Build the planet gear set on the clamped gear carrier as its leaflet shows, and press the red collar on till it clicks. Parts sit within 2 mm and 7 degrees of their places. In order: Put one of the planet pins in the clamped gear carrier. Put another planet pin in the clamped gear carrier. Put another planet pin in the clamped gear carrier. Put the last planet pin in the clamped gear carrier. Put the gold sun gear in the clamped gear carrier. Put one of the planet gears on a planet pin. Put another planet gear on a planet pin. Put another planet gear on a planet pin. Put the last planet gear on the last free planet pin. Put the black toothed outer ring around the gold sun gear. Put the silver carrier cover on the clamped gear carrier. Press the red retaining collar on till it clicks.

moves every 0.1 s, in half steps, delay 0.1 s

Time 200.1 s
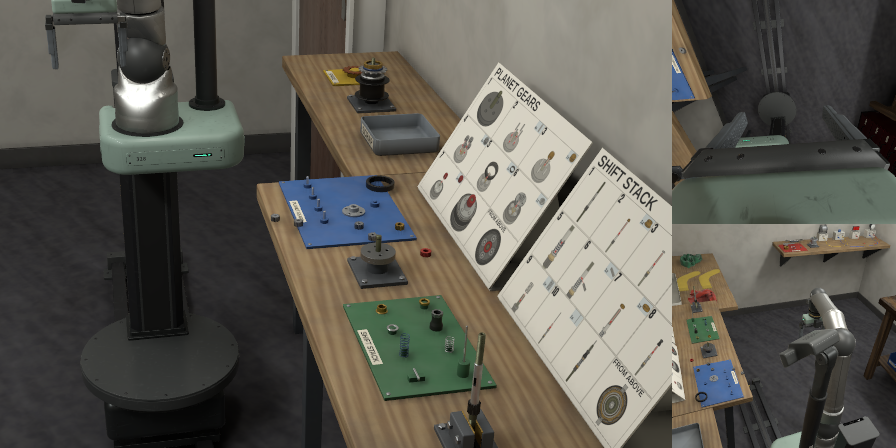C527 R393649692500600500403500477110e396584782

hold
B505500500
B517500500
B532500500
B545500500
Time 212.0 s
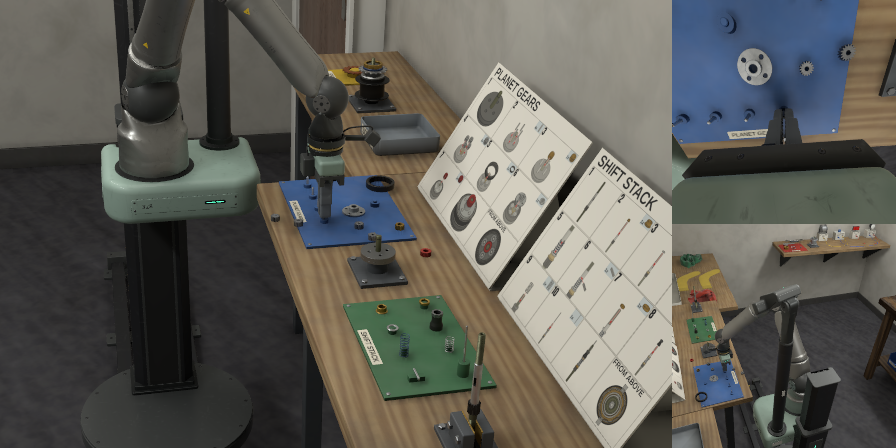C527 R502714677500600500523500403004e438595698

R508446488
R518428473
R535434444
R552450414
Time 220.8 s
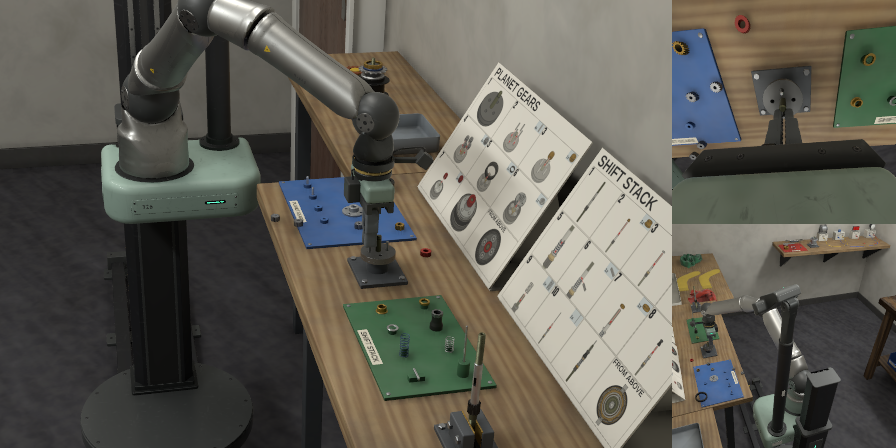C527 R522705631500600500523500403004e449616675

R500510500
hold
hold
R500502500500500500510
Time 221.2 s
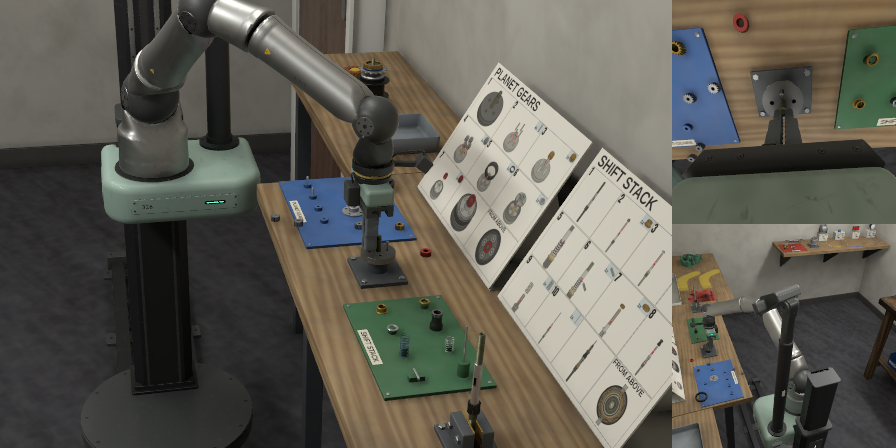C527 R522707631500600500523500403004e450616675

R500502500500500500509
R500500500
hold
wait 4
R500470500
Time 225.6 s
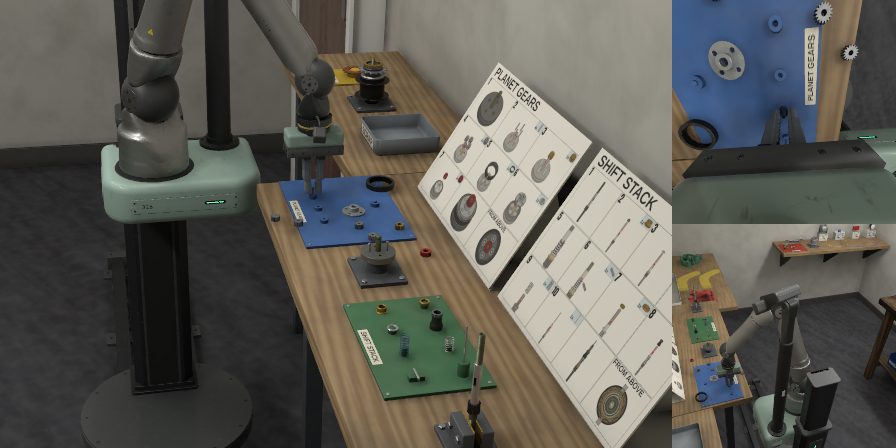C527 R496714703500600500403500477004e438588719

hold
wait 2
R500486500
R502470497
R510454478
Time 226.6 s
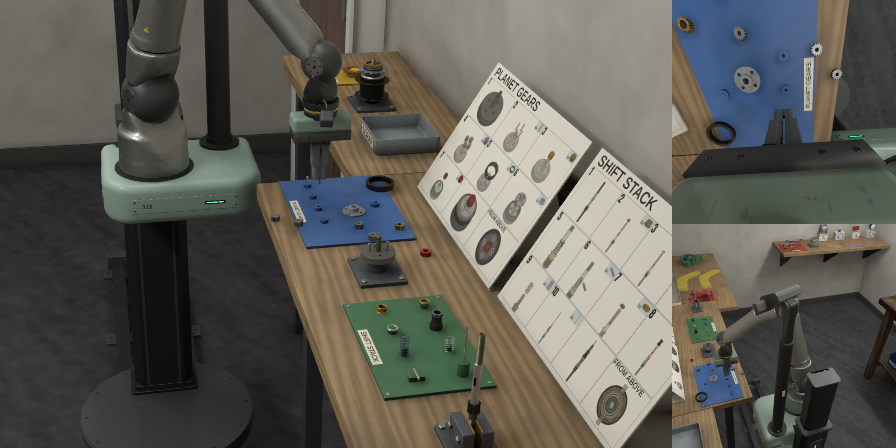C527 R500702693500600500403500477004e435587719

R545484388
R545486388
R545486388
R545486388e534542434
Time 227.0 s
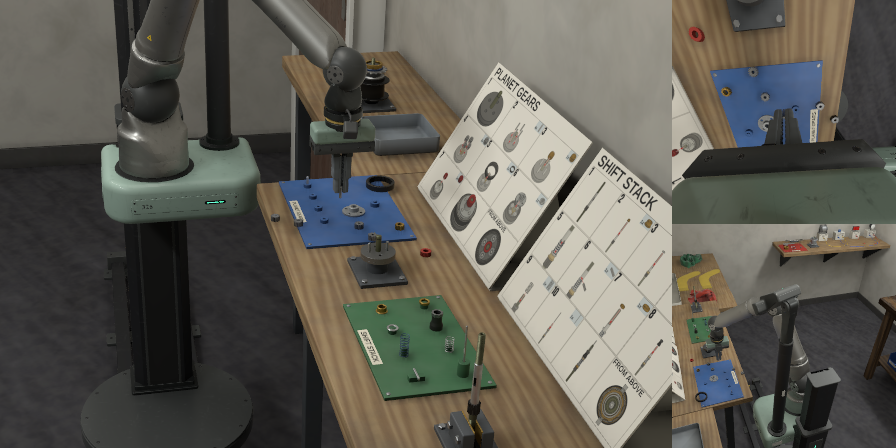C527 R510698668500600501403500477004e443593706

R545486388e535548432
R545486388e538554436
R544488394e540560440
R535502411e536558449
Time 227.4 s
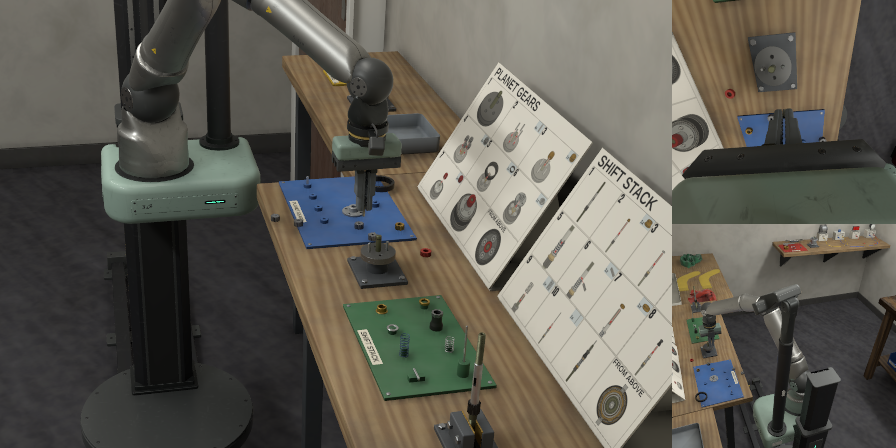C527 R521695643500600501403500477004e451604691

R527518434e529552459
R515530467
R506536492
R502522501
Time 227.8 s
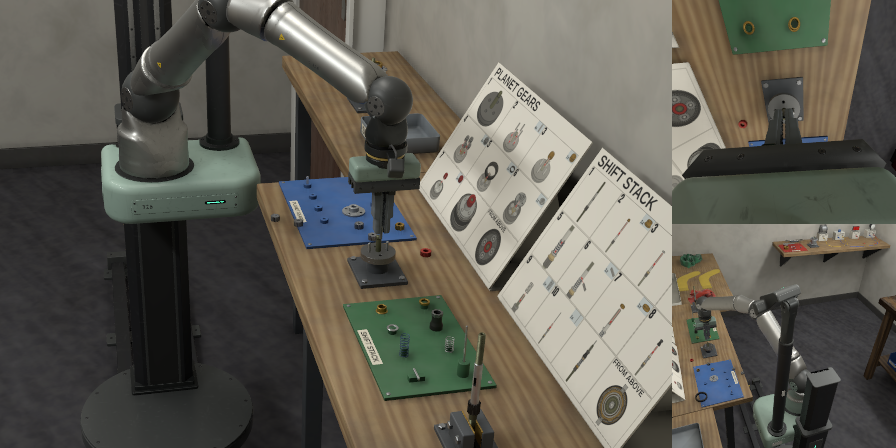C527 R527698628500600501403500477004e458616681

R500508500
hold
hold
hold
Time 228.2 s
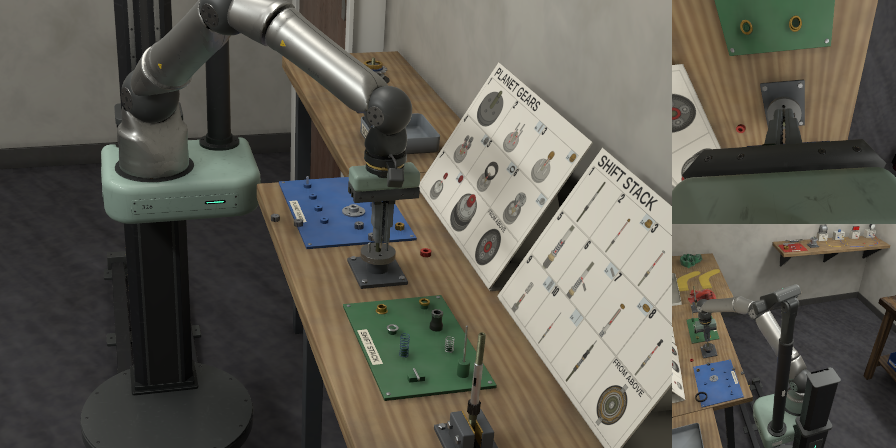C527 R527701628500600500403500477004e458616681

R502512501
R502524501
R500522500
R499514502
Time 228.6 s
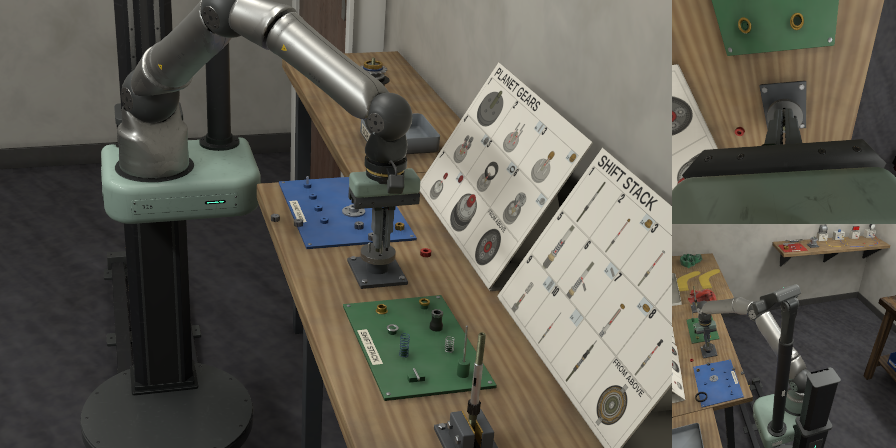C527 R527705628500600501403500477004e459617680

R500510500
R500510500
hold
hold
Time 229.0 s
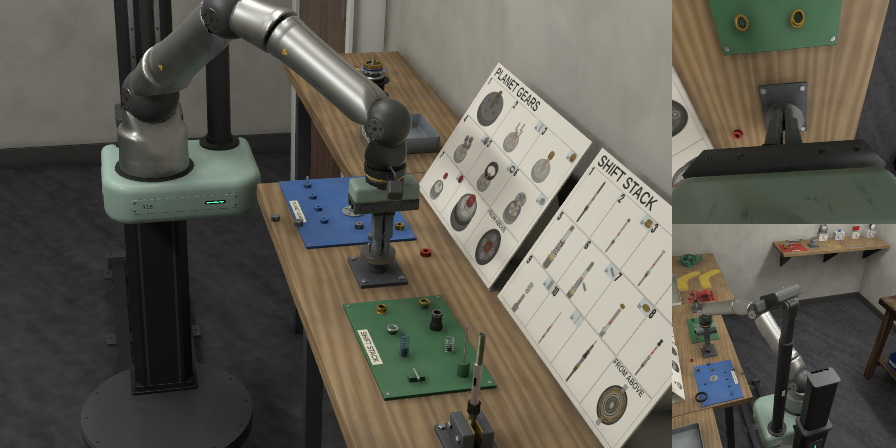C527 R527707628500600500403500477004e459618680

R500502500500500500510
R500500500499500502509
hold
R500500500500500500500
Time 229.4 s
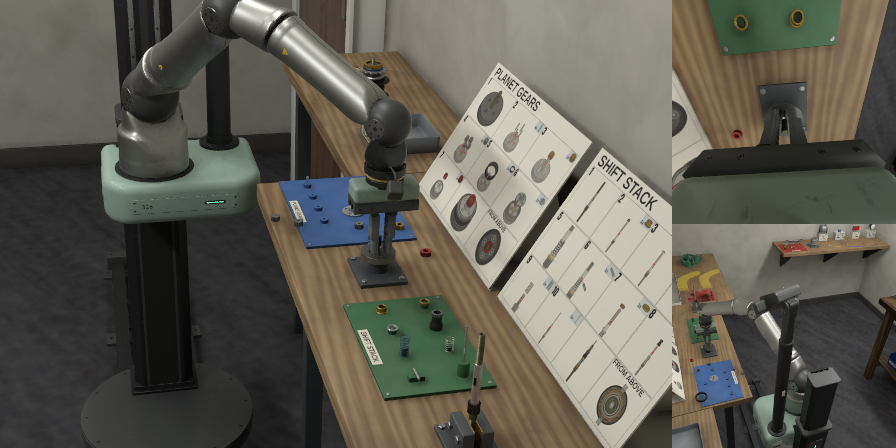C527 R527707628500600500403500477013e459618680

hold
hold
hold
R500470500
R498442506
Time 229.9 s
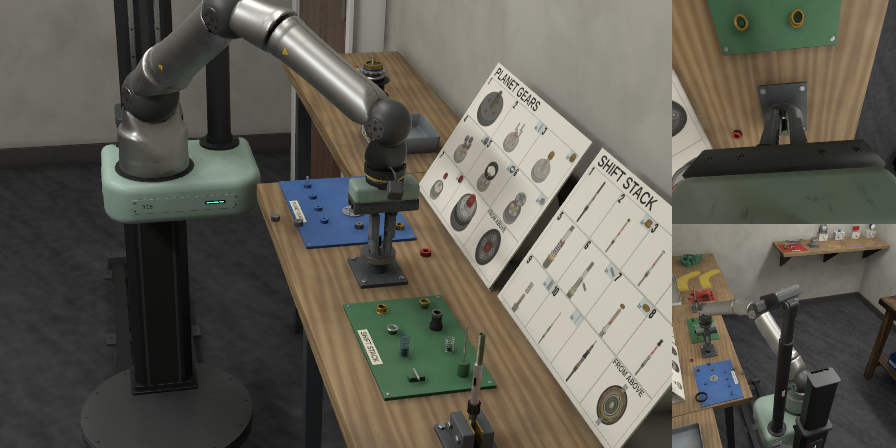C527 R527707628500600500403500477013e459618680

R487446537
R474468572500500500506
R462486597
R456502610
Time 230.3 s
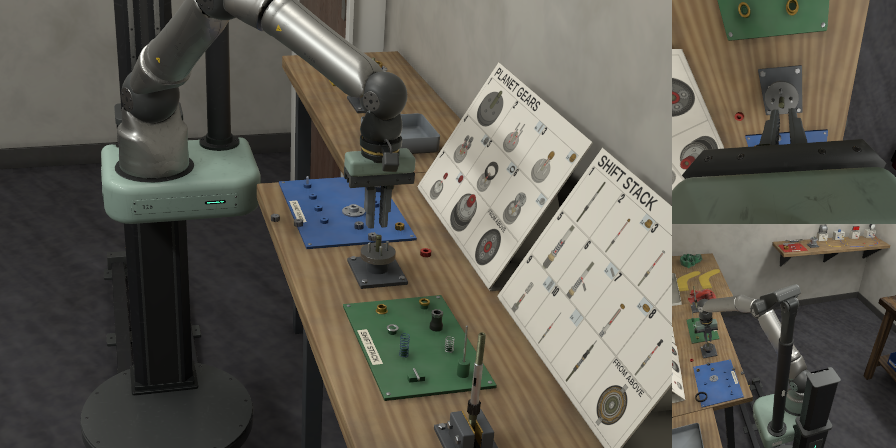C527 R524697636500600500403500477013e454609687

R455510614
R455510614
R454510616
R454510616
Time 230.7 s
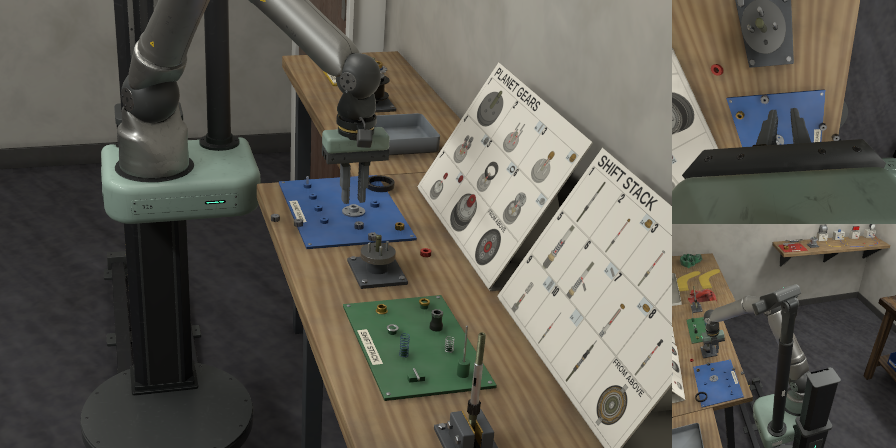C527 R514698661500600499403500477019e445596702

R457510615
R455510614
R455510614
R456510613
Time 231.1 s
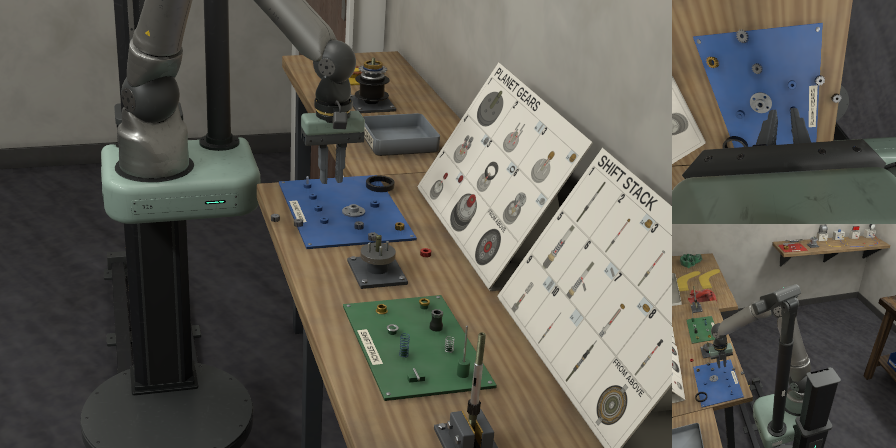C527 R504700687500600499403500477019e436588716

R460518608
R463526596
R473532566
R486532536
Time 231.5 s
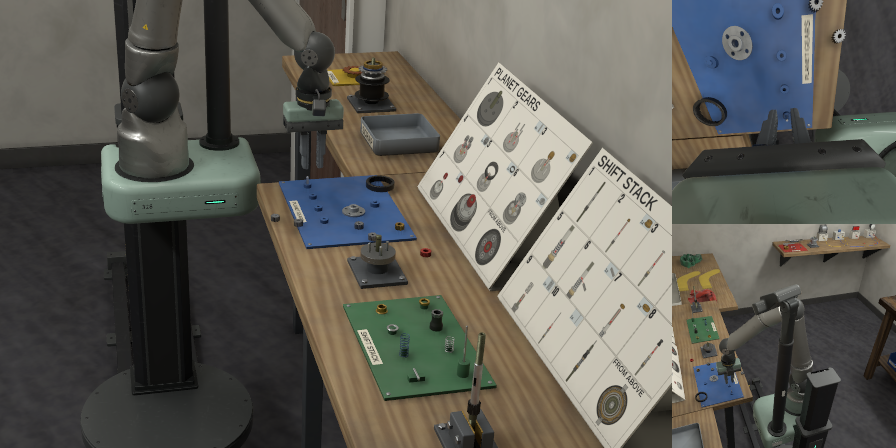C527 R494704711500600499403500477019e429585727

R494522516
hold
hold
hold
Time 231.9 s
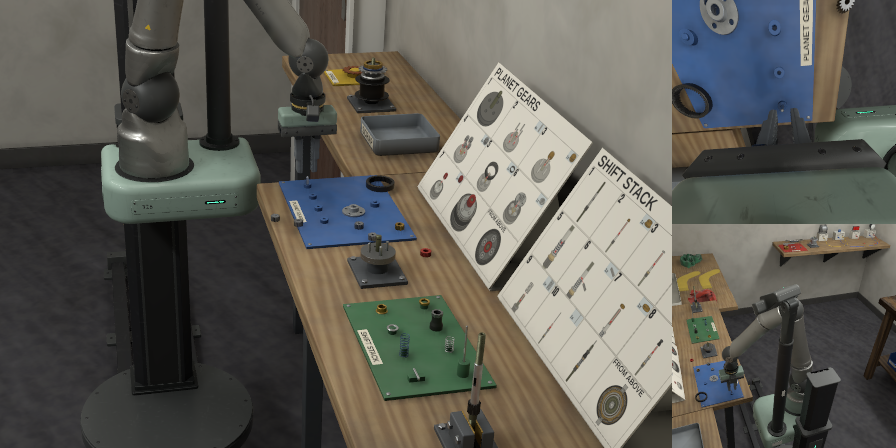C527 R492709716500600500403500477019e431585727

R503514499
R506526499
R504524498
R500516500
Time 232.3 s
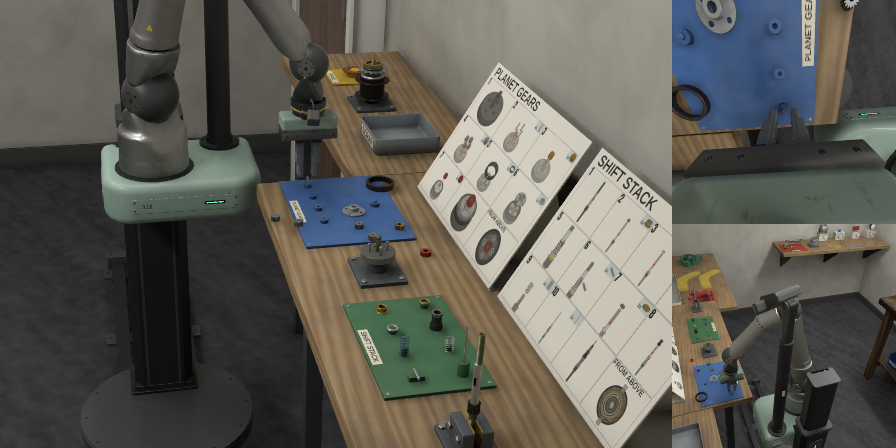C527 R493712716500600500403500477019e433586725

hold
R501504498
hold
R500500500500500500482
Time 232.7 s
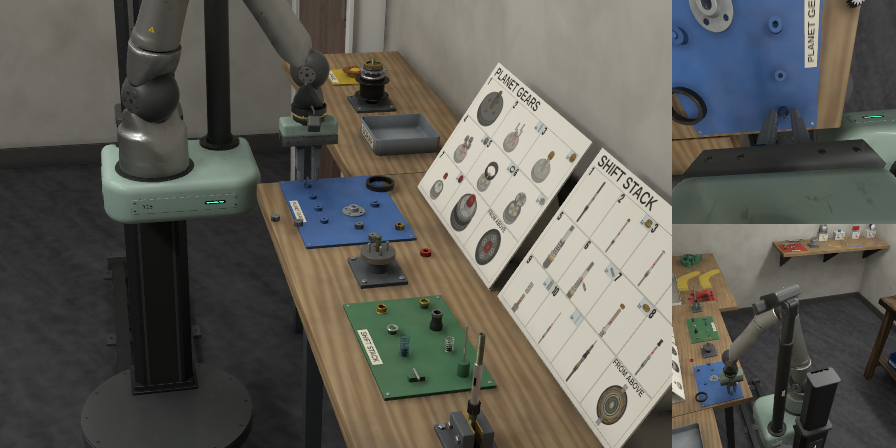C527 R493714716500600500403500477019e435586724

hold
hold
hold
hold
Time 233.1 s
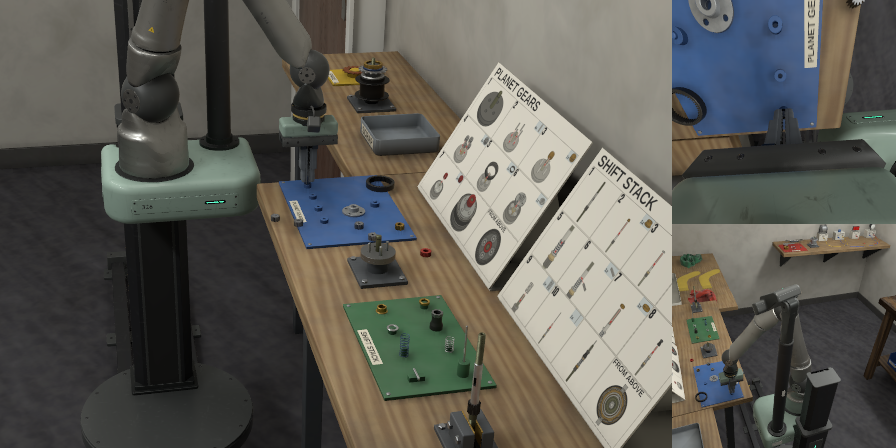C527 R493714716500600500403500477004e435586724

hold
R500486500
R502470497
R508456481
R516450458
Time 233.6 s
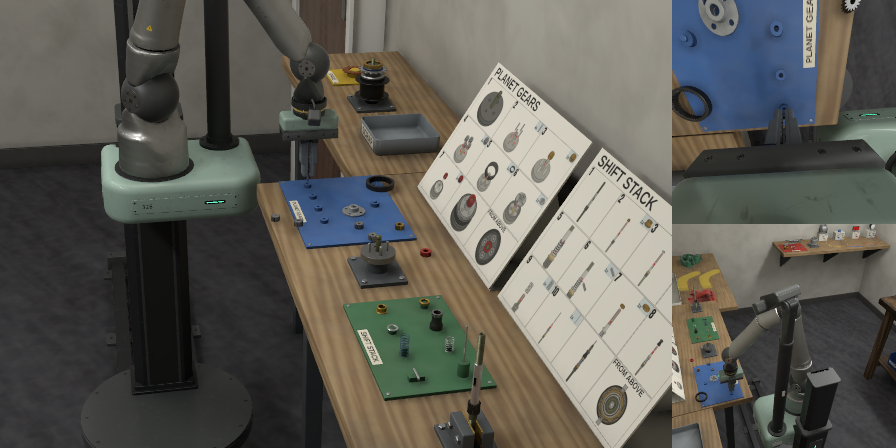C527 R493710715500600500403500477004e433586726

R526456431
R536470409
R541480398
R541484395
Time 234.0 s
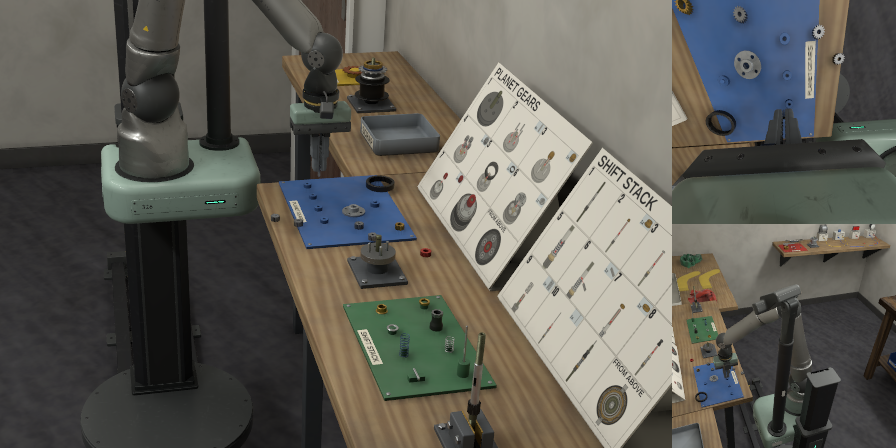C527 R500701698500600500403500477004e432586723

R540486397
R541488398
R542488396
R541488395
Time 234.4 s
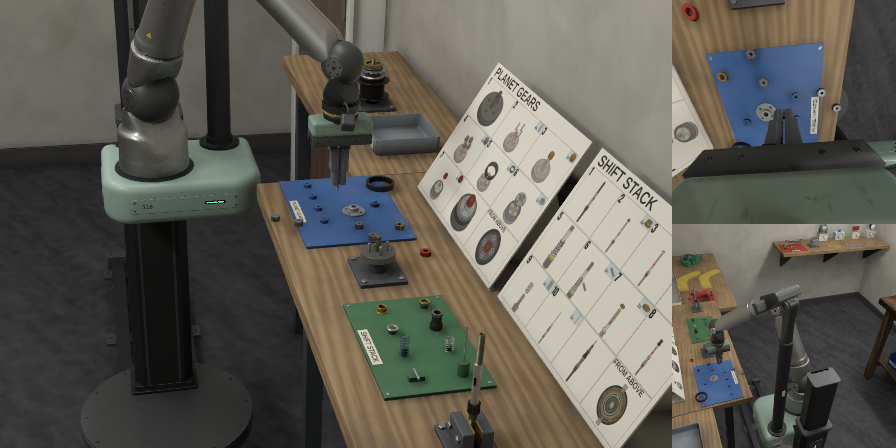C527 R509698675499600500403500477004e440591711

R540488397
R541488398
R541488398e532546437
R539490401
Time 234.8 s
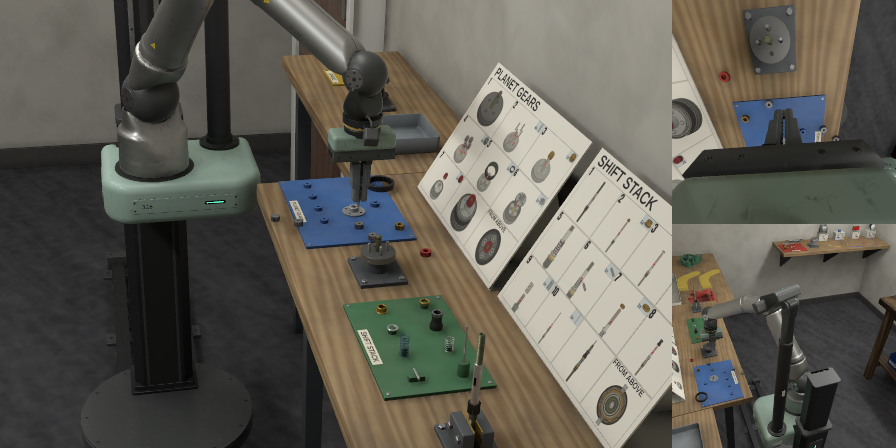C527 R519695652499600500403499477004e448599698

R531504420
R523520443
R513530470
R504536491
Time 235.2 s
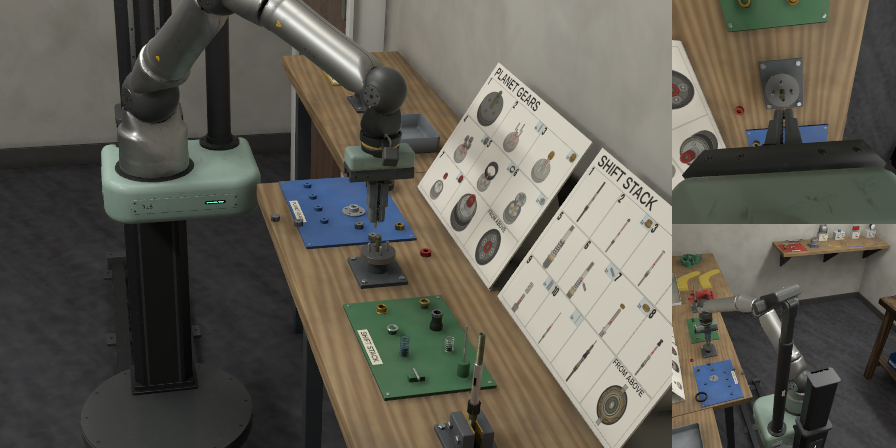C527 R525697636500600500403500477004e455609687

R500524500
hold
hold
hold
hold
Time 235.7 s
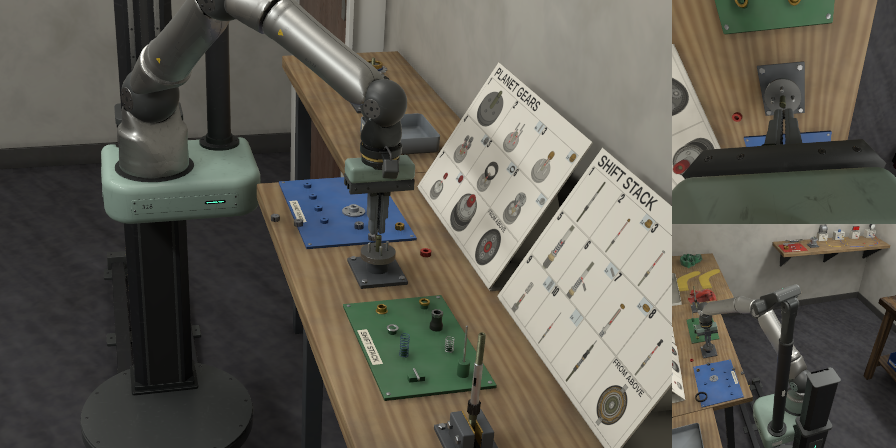C527 R525701635500600500403500477004e456611685

R500512500
R500524500
R500524500
R499516502
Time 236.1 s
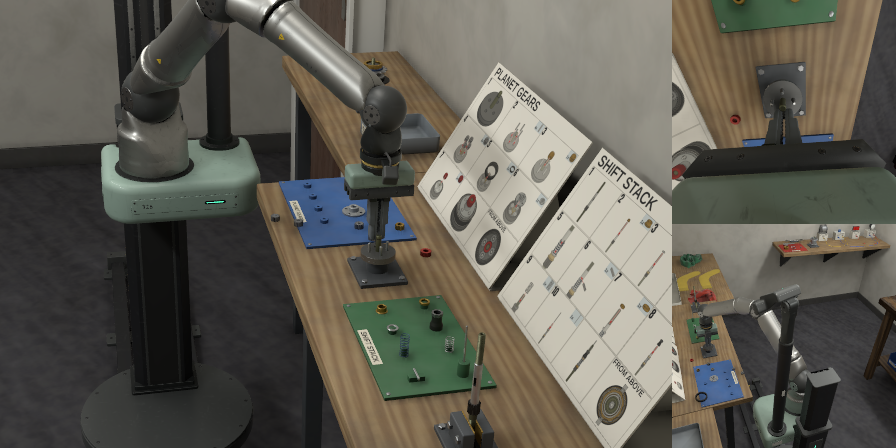C527 R525704635500600500403500477004e457612685

R502510501
R500508500
R500504500
hold
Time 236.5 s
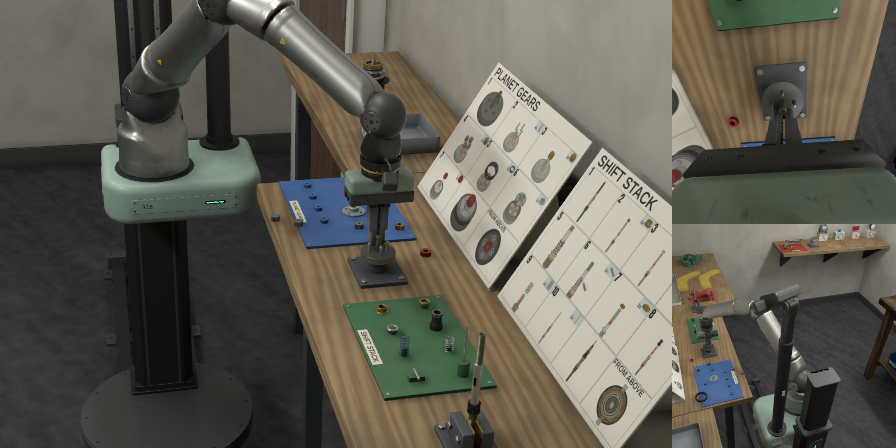C527 R525707636500600500403500477004e457613684

hold
R500500500500500500510
R500500500500500500509
hold
hold
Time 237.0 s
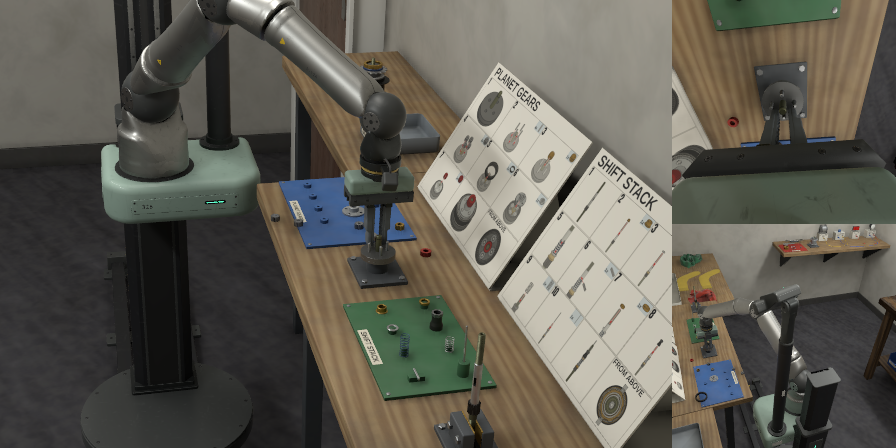C527 R525707636500600500403500477013e457613684

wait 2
R500470500
R503444507
R512454539
R525484574500498500516
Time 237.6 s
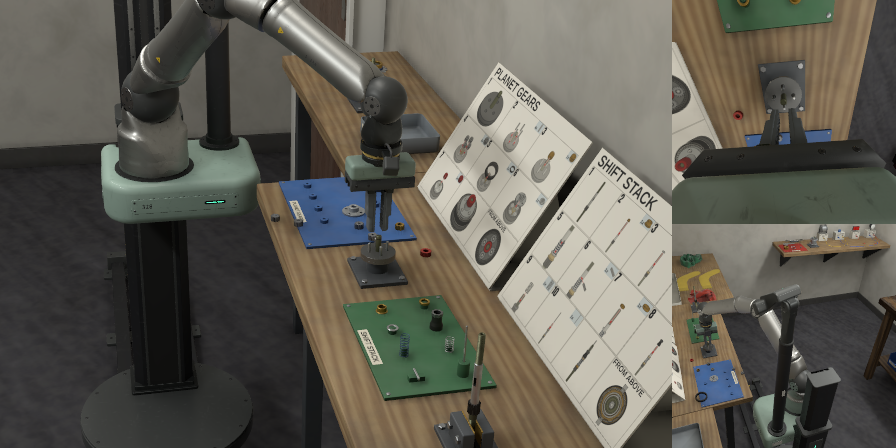C527 R525699637500600500403500477013e456611686

R535508600
R538524609
R536538605
R532542593
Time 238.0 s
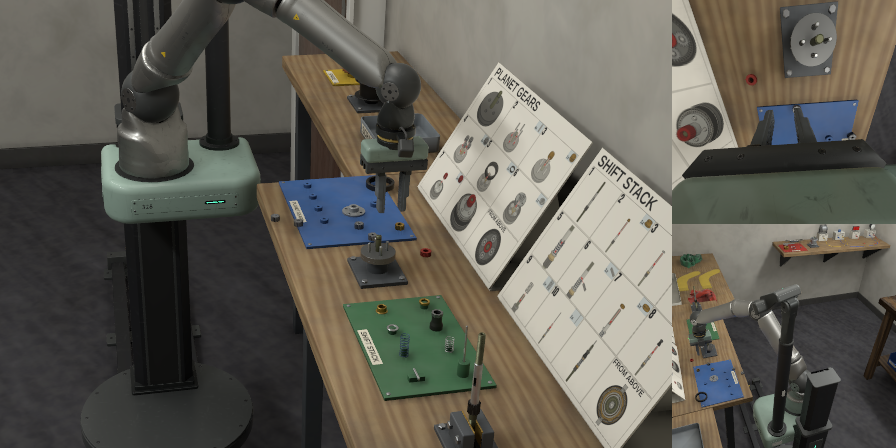C527 R533702659500600500403500476029e458606695

R522544565
R512540537
R504524512
R501508503
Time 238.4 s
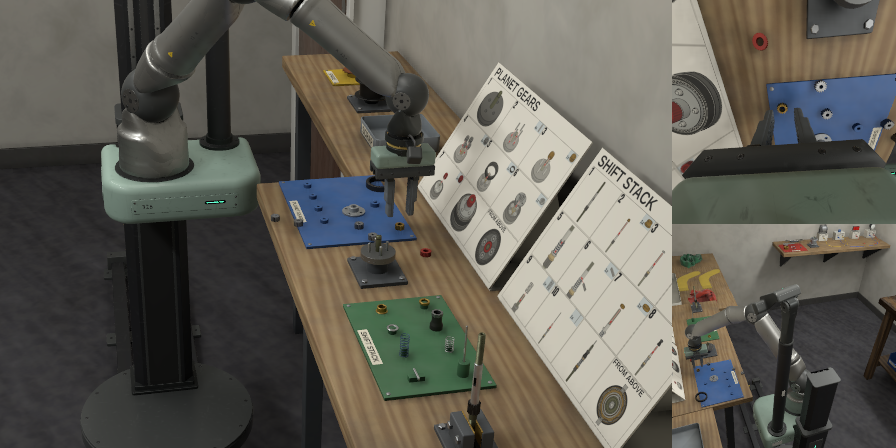C527 R537711672500600500403500476029e463607699

hold
hold
R503512499
R503526499
R503526499
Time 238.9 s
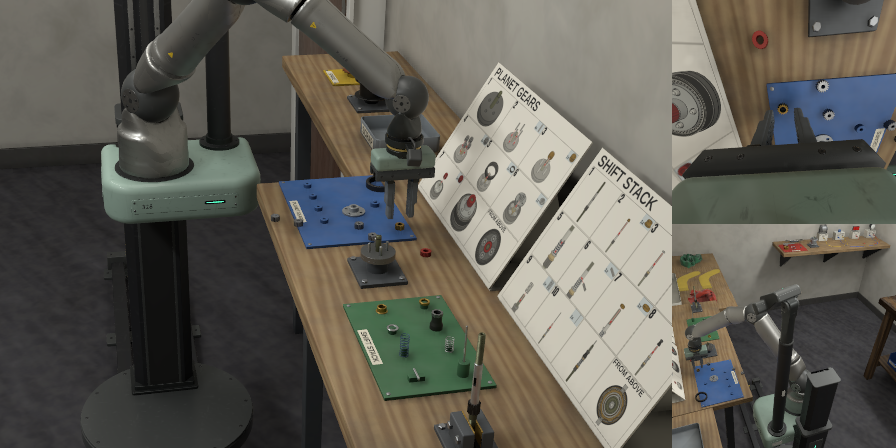C527 R537712672500600500403500476029e464608699

R500516500
R500508500
hold
hold
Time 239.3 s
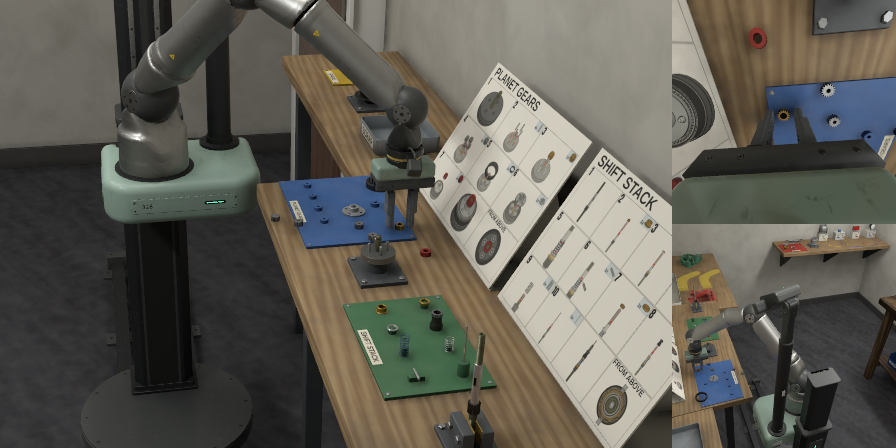C527 R538716672500600500403500476029e465610698

R500500500500500500472
hold
hold
hold
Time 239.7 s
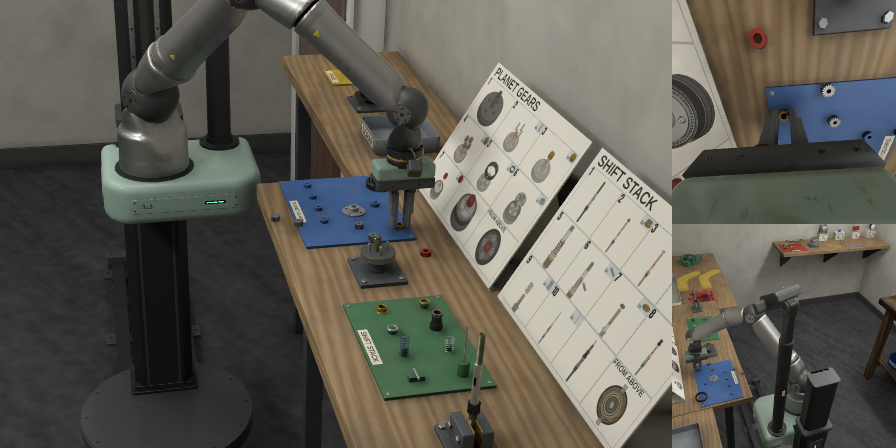C527 R538716672500600500403500476015e466610698

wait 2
R500486500
R500470500
R498444492
R493426478
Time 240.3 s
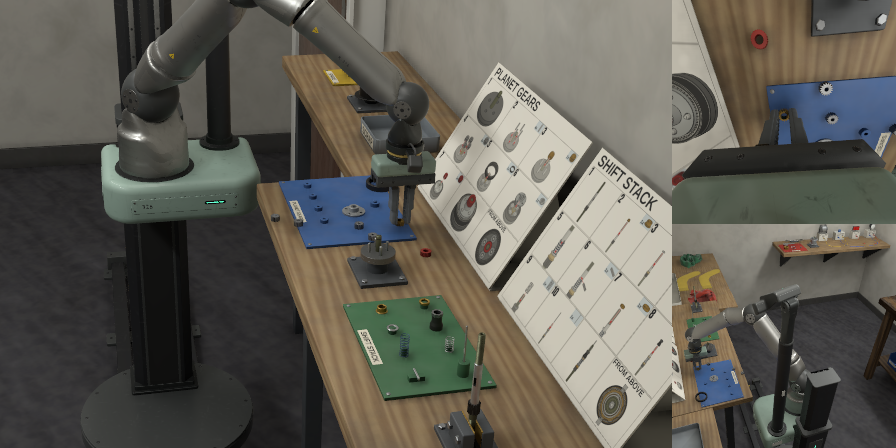C527 R538713672500600500403500476014e464608699

R484426448
R476440417
R470462396
R468482390
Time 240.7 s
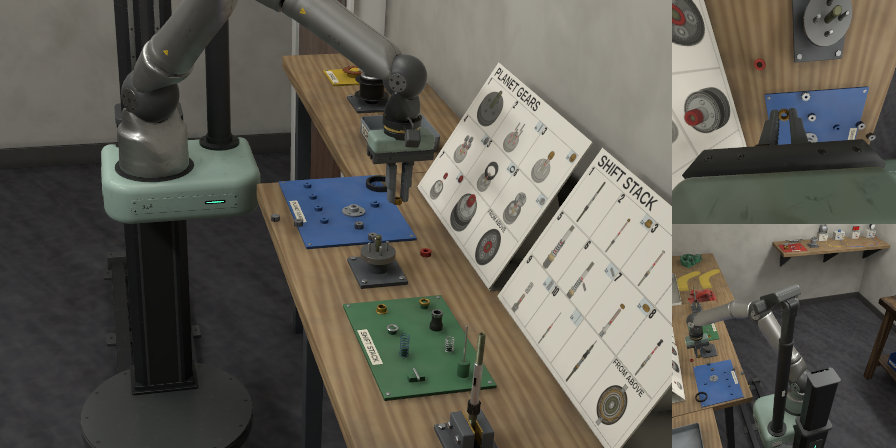C527 R534698661500600500403500476014e459605697

R470494394
R472500405e492528451
R479510431
R487518458
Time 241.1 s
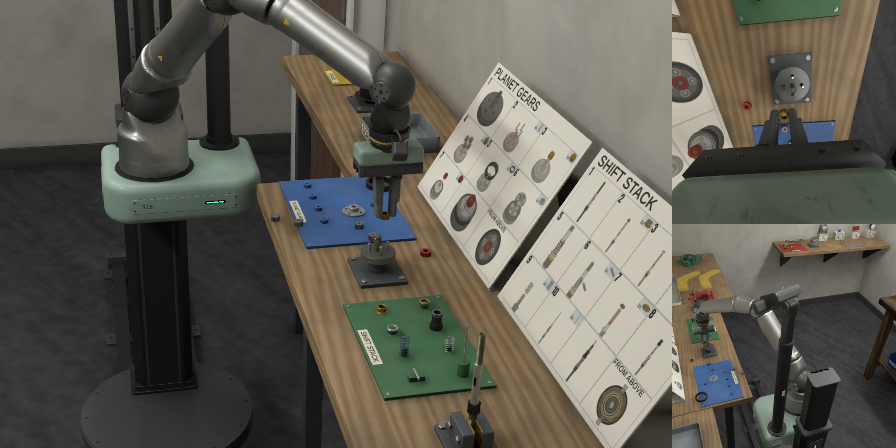C527 R528695637500600500403500476014e457610687

R496514481
hold
hold
hold
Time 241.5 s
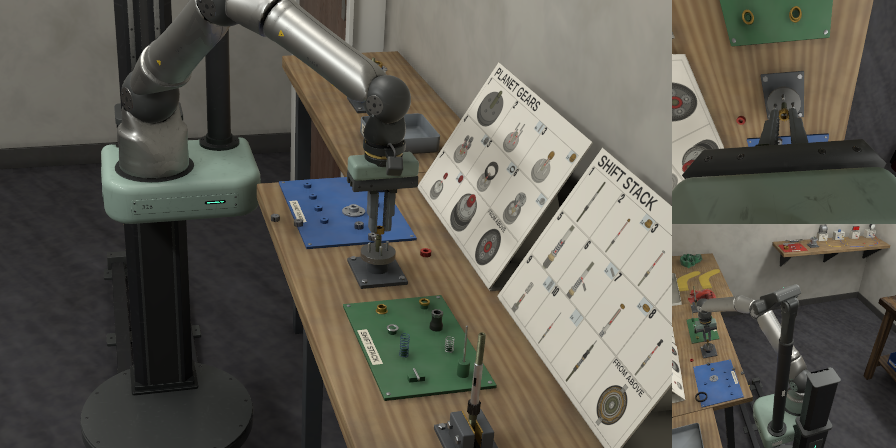C527 R526698631500600500403500476014e457613683

R499504502
R499508502
R500510500
R500512500
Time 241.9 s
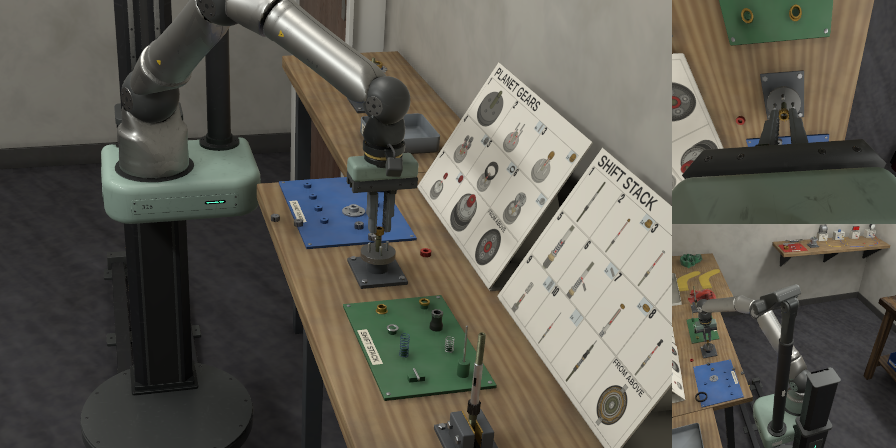C527 R526699632500600500403500476014e457613684

R500518500
R500522500
R500518500
R500510500
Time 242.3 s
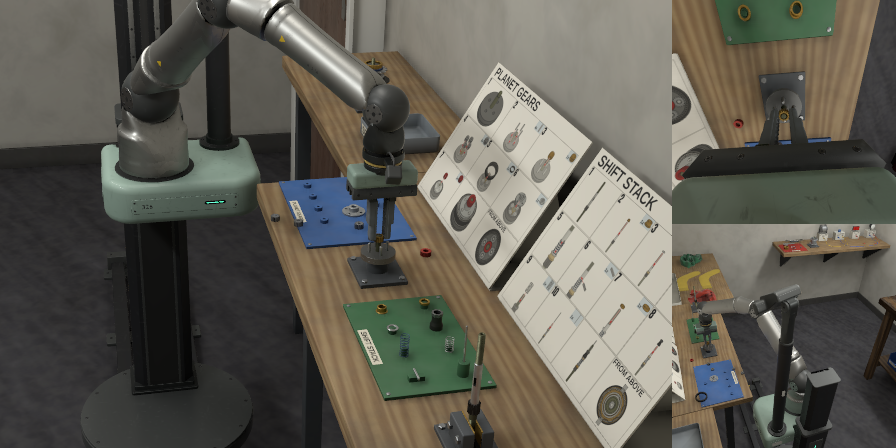C527 R526703632500600500403500476014e457614683

hold
hold
hold
R500500500500500500510
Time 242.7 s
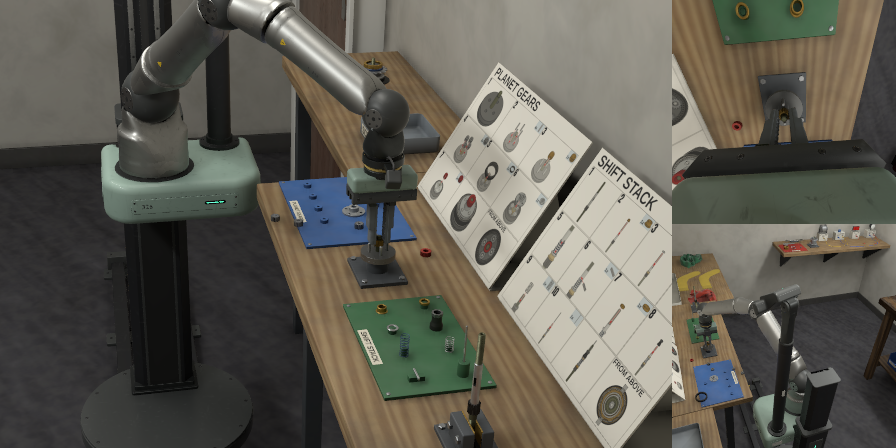C527 R526704632500600500403500476014e458615683

R500500500500500500507
hold
hold
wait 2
R500480500
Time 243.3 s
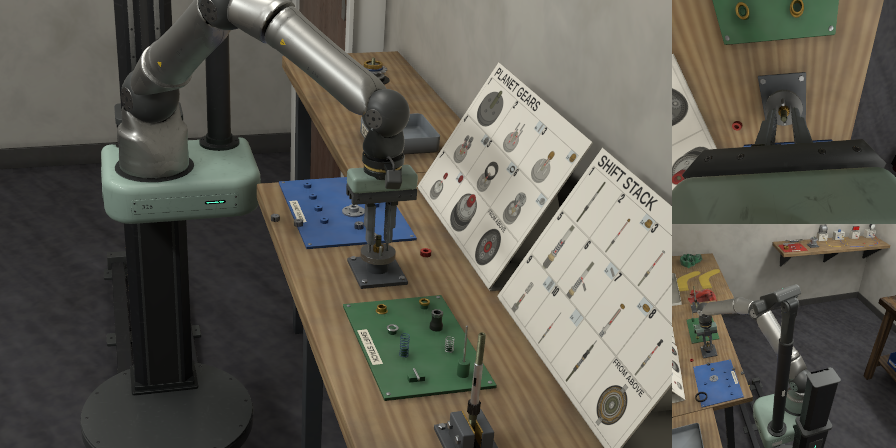C527 R526704632500600500403500476021e458615683

R499464504
R498470532
R497488563500500500507
R498510583
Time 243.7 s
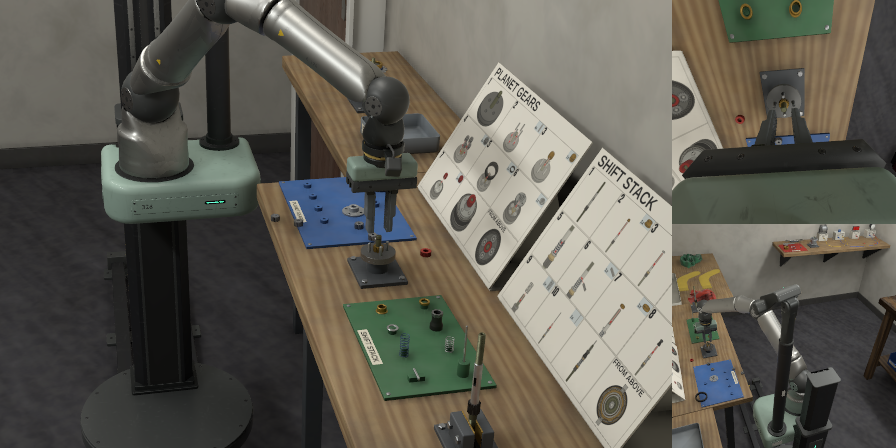C527 R526699635500600500403500476021e456611685

R497530592
R497540584
R496542567
R496542543
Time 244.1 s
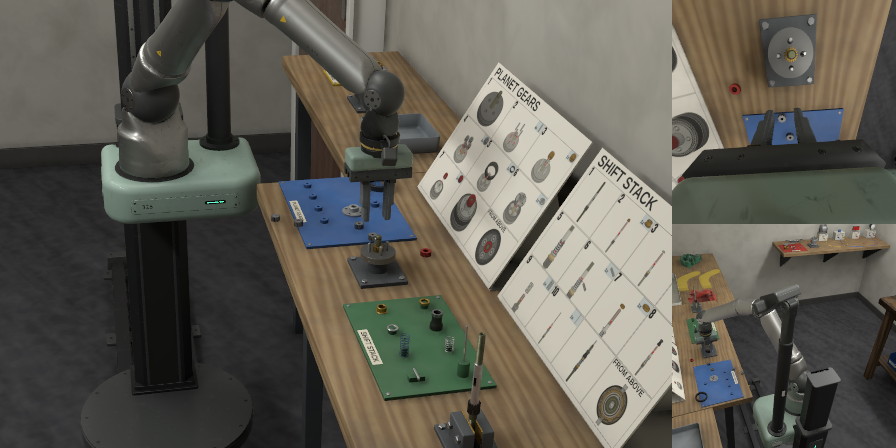C527 R525704654500600499403500476028e455605694

R499534523
R499520509
hold
hold
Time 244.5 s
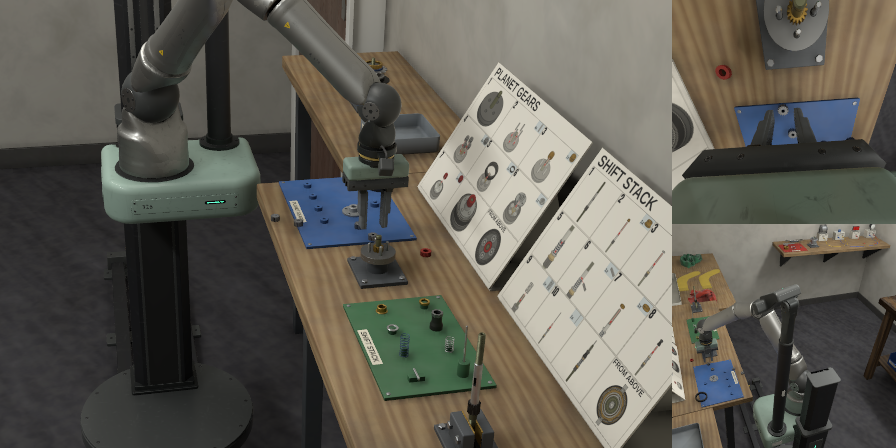C527 R525711660500600500403500476028e456605695

hold
R501514498
R504526498
R503524499
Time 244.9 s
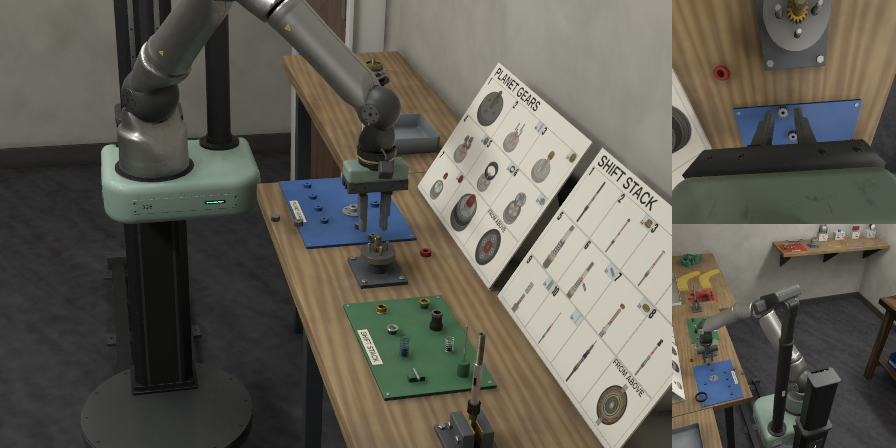C527 R525713660500600500403500476028e456605695

R500516500
R500508500
R500504500
hold
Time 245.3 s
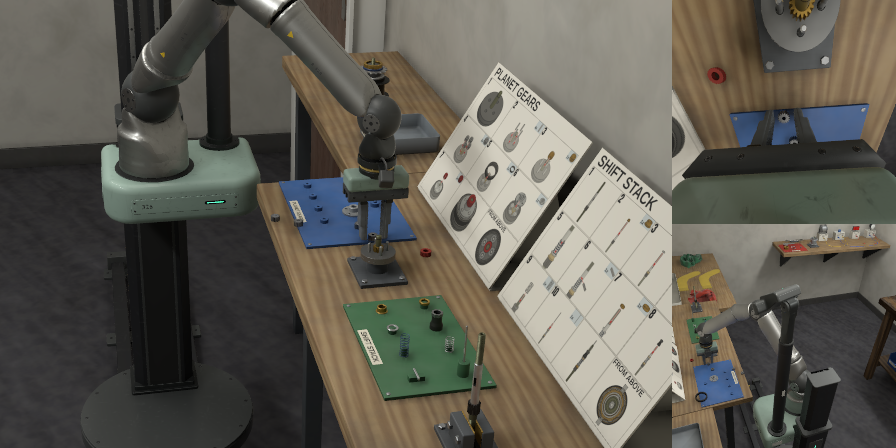C527 R525716660500600500403500476028e458607694

R500500500500500500472
hold
hold
hold
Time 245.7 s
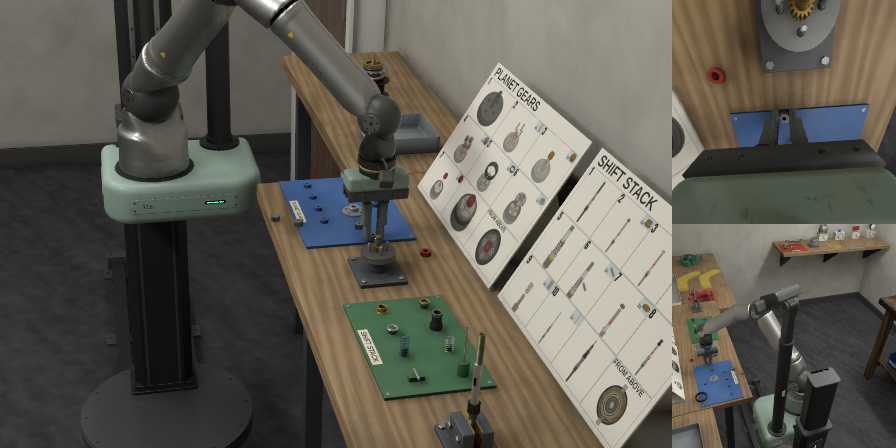C527 R525716660500600500403500476014e458607694

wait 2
R500486500
R500468500
R500444493
R502426479
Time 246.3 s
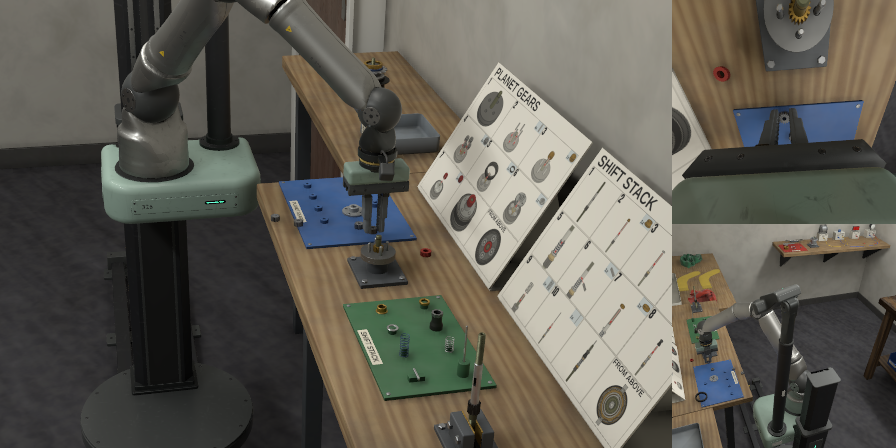C527 R525711659500600500403500476014e457606694

R503424449
R505434417
R507462395
R508488390
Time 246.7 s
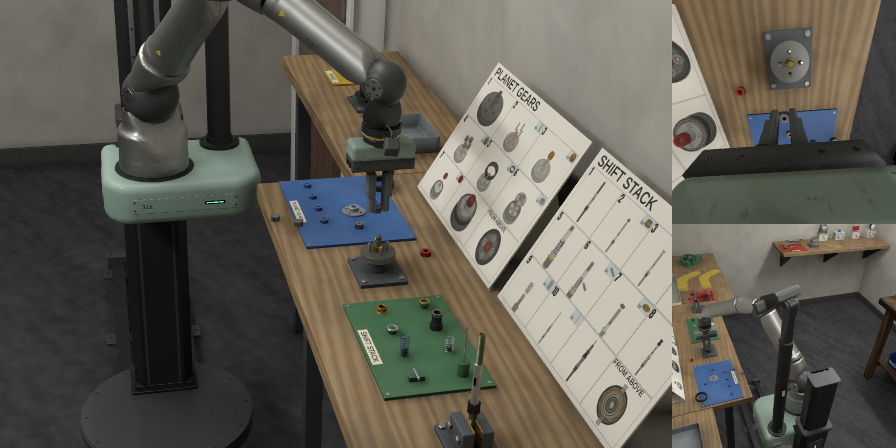C527 R526696646500600500403500476014e454605693

R507512406500500500500
R503524430
R503528463
R501524488
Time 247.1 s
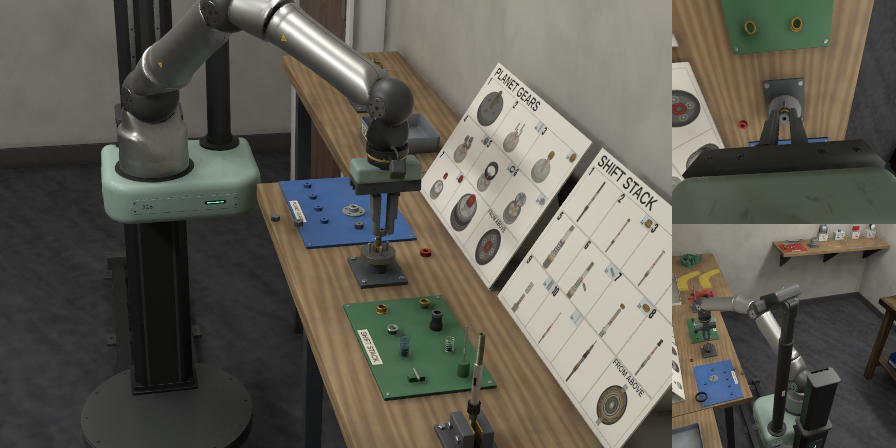C527 R527699627500600500403500476014e458616682

R500514500
hold
hold
hold
R500504500
